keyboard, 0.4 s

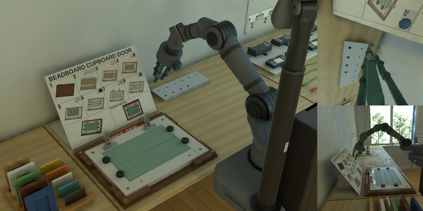R -3 1032 1676, -29 89 35, -95 -24 -19, 29. Base. Camera 1906, 0 58 82, 100 0 0

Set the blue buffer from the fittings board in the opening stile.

> a34 f36 w29 i2 j1
